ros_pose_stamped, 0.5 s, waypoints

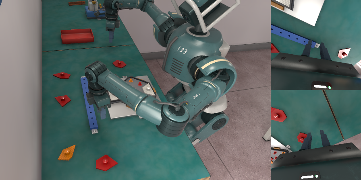R 328 -383 108, 0 0 -100, -34 -94 0, 30. L 482 165 81, -8 -2 -100, -19 98 0, 28. Base. Camera 588 813 762, -26 -72 -64, -96 28 8
right_pose: {position: {x: 0.3285, y: -0.3827, z: 0.1081}, orientation: {x: 0.985, y: -0.170, z: -0.002, w: 0.001}}
right_gripper: {position: 0.0304}
left_pose: {position: {x: 0.4822, y: 0.1648, z: 0.0808}, orientation: {x: 0.097, y: -0.995, z: 0.004, w: 0.039}}
left_gripper: {position: 0.0285}
base: {forward: 0.0000, left: 0.0000, turn_left: 0.000}

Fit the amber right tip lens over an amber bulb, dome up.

right_pose: {position: {x: 0.3283, y: -0.3827, z: 0.1081}, orientation: {x: 0.985, y: -0.170, z: -0.003, w: 0.001}}
left_pose: {position: {x: 0.6173, y: 0.2618, z: 0.0658}, orientation: {x: 0.167, y: -0.984, z: -0.012, w: -0.066}}
